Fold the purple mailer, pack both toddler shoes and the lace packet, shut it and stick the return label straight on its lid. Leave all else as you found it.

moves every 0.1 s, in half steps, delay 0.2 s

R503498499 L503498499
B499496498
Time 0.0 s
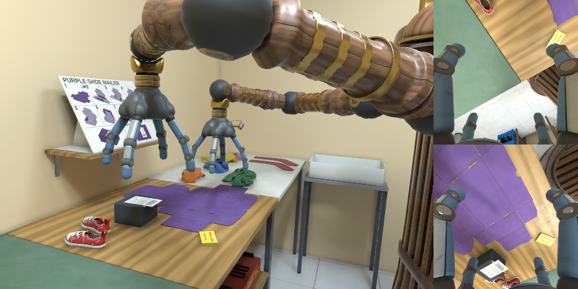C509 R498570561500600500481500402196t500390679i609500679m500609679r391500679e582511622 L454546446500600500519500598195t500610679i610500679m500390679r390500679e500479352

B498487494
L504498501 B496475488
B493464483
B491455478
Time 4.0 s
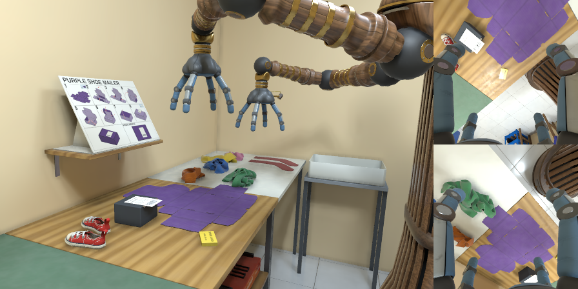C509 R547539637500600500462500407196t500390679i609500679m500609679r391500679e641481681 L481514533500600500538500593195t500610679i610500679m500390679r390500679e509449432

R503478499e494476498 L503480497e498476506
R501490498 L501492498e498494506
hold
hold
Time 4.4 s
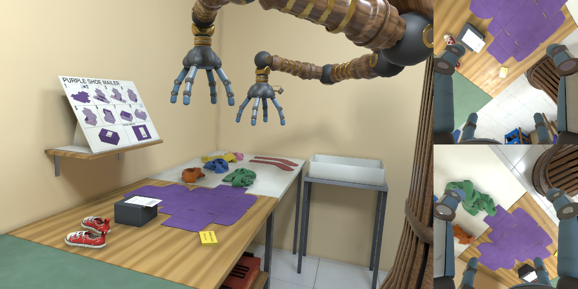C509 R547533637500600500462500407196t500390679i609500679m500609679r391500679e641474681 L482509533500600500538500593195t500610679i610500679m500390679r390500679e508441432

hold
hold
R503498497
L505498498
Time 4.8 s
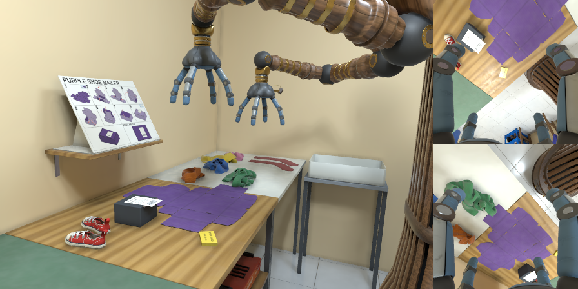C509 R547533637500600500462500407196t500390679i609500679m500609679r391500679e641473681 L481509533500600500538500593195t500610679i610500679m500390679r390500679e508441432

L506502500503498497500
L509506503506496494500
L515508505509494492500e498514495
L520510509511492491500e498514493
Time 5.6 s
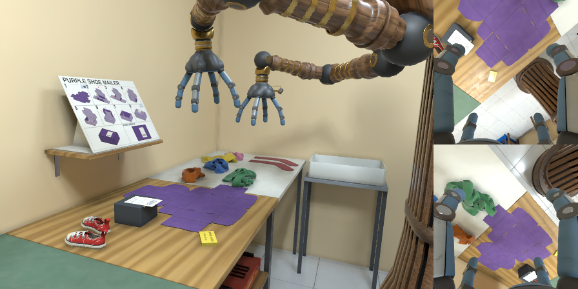C509 R547533637500600500462500407196t500390679i609500679m500609679r391500679e641473681 L487512537510599510529487595195t500610679i610500679m500390679r390500679e508445429

L540506524524480474500e501538479
L542502527527478471500e503544473
L545494530527474469500e505552468
L542486531527470465500e507552468
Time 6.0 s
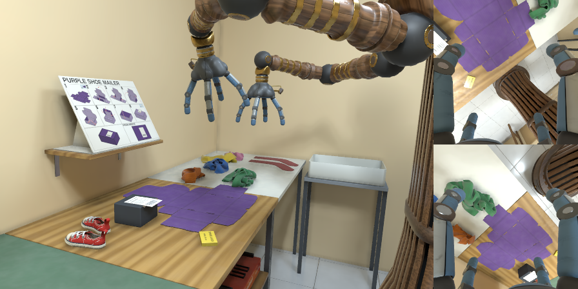C509 R547533637500600500462500407196t500390679i609500679m500609679r391500679e641474681 L497514544526591531508465593195t500610679i610500679m500390679r390500679e509453422

L542480531529468459500e509556467
L538470532530466455500e510560465
L529458531531464453500
L522450529530462449500e519568462
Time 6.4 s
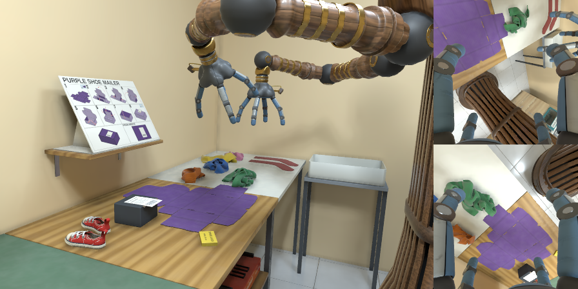C509 R547533637500600500462500407196t500390679i609500679m500609679r391500679e641473681 L506510552538576553478451584195t500610679i610500679m500390679r390500679e511461416

L512438525532462443500e521562463
L504432520531460439500e526570460
L489428513530460436500e527574465
L477422505531460434500e531574466
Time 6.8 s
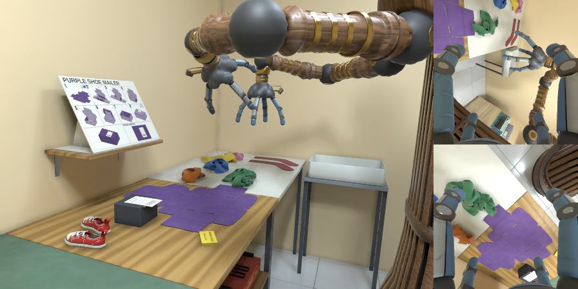C509 R547534636500600500462500407196t500390679i609500679m500609679r391500679e641473681 L510498560542544579436452561195t500610679i610500679m500390679r390500679e515473407

L465426497532462431500e534580469
L455430489532464431500e534576474
L446442484528464429500e535574478
L441454480526466429500e532570486
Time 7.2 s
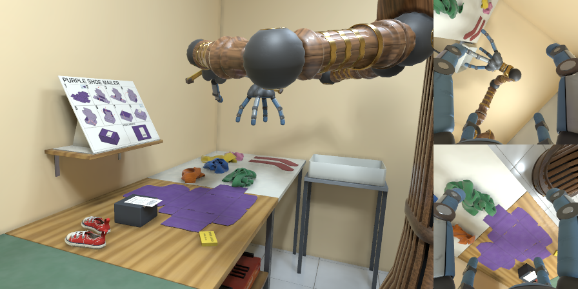C509 R547533636500600500462500407196t500390679i609500679m500609679r391500679e641473681 L501478561525501597404490525195t500610679i610500679m500390679r390500679e524490397

L438472479526468431500e531566489
L440496484521470433500e527562496
L443518487516472436500e523556501
L452536492511474438500e520550505
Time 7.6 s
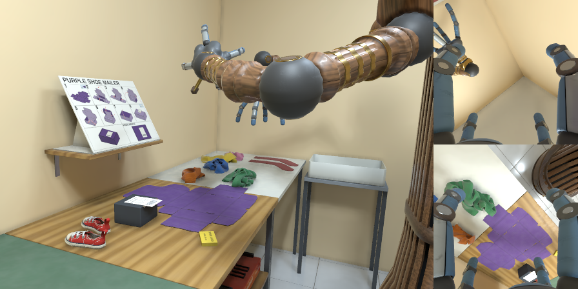C509 R547533636500600500462500407196t500390679i609500679m500609679r391500679e641473681 L488471557499480598406534506195t500610679i610500679m500390679r390500679e529499394

L458558498504476440500
L468576502495478441500
L477590505489480446500e505522510
L486600504484482448500e502520511
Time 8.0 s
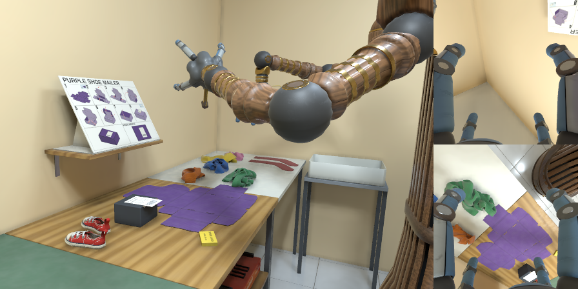C509 R547533637500600500462500407196t500390679i609500679m500609679r391500679e641473681 L475484556469485594437577491195t500610679i610500679m500390679r390500679e534511394

L494606500477484450500e499510510
L501606496474486453500e492498510
R503498499 L506602489471486456500e487490508
L508598482467488461500e484486509
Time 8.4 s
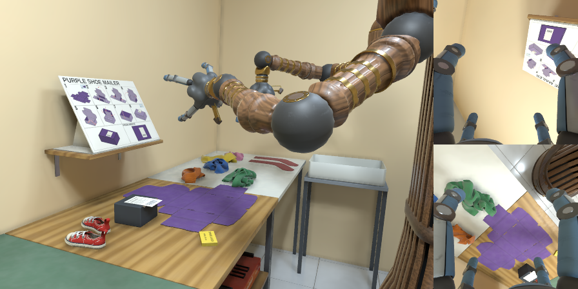C509 R547533637500600500462500407196t500390679i609500679m500609679r391500679e641473681 L473508556456513589472592473195t500610679i610500679m500390679r390500679e535514395

L513592475465490465500e482480509
L517586470465490467500e478474509
L521578465464490469500e478474509
L524572460465490471500e477474511
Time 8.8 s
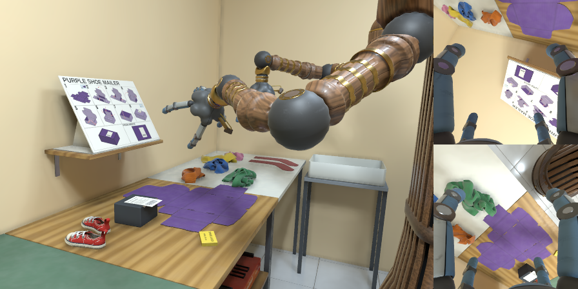C509 R547533637500600500462500407196t500390679i609500679m500609679r391500679e641473681 L475531551457546578502586450195t500610679i610500679m500390679r390500679e533512396

L528564455465492473500e478472509
L531558452464494475500e479476512
L532550450465496478500e479474512
L535544448467496478500e481478513
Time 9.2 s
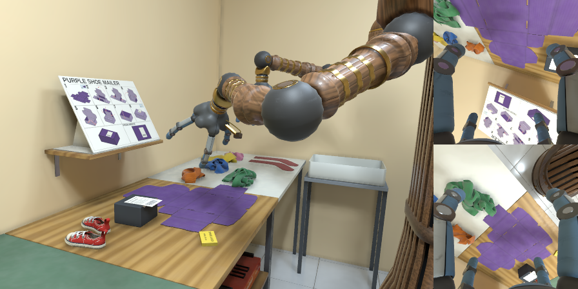C509 R547533637500600500462500407196t500390679i609500679m500609679r391500679e641473681 L480546542464570562520571432195t500610679i610500679m500390679r390500679e531509397

L535536448467496478500e480478514
L536528449469498481500e480476514
L536524449470498481500e481478513
L534518450472498482500e483482513
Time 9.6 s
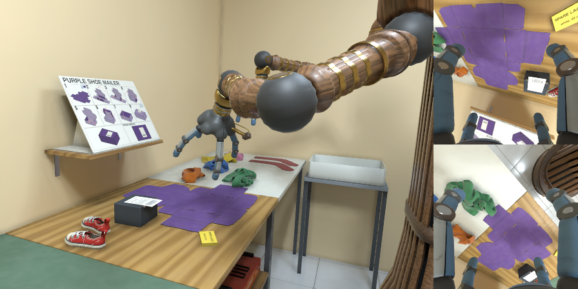C509 R547533637500600500462500407196t500390679i609500679m500609679r391500679e641473681 L489557530476587542532548419195t500610679i610500679m500390679r390500679e528506398

L531512453474500485500e485484514
L529508457475500487500e485484514
L529506459477500488500e485486514
L526502462480500489500e487488513
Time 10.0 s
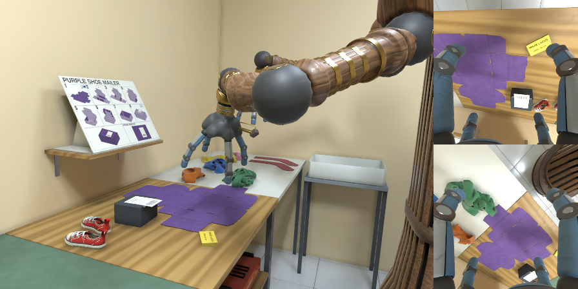C509 R547533637500600500462500407196t500390679i609500679m500609679r391500679e641473681 L498561517488597521538524411195t500610679i610500679m500390679r390500679e526501400

L520500467482500490500e490492511
L519498470484500492500e490490511
L517498474486500493500e490492511
L514498477489502494500
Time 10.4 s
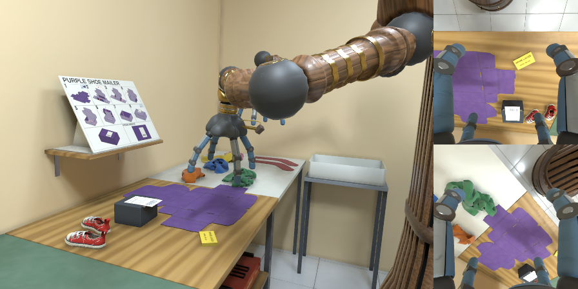C509 R547533637500600500462500407196t500390679i609500679m500609679r391500679e641473681 L502562509495599509539510409195t500610679i610500679m500390679r390500679e525500400

L510498482491502495500
L508498488493500496500
L505498491
L504498495498500499500
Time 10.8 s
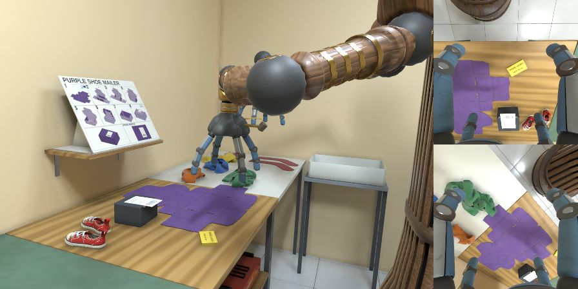C509 R547533637500600500462500407196t500390679i609500679m500609679r391500679e641473681 L505562504500600501539501408195t500610679i610500679m500390679r390500679e523498401

L503498499
hold
hold
hold
